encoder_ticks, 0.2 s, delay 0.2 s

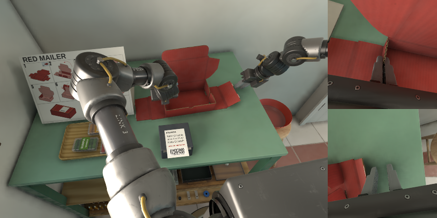R joints 94 33 -117 87 -37 -2 -30, 655 -198 27, 36 32 -88, -1 -94 -35, 21. L joints 98 22 -123 95 -48 -28 -22, 659 185 38, 57 0 -82, -3 -100 -2, 3. Torso joints 679. Base. Camera 58 261 706, 62 -8 -78, -18 -98 -4
3116,2419,711,3039,1629,2025,1706,21,3162,2295,650,3125,1500,1728,1795,3,679,0,0,2048

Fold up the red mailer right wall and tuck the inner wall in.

3096,2438,739,3103,1689,1925,1729,60,3154,2286,645,3104,1502,1743,1781,0,678,0,0,2048
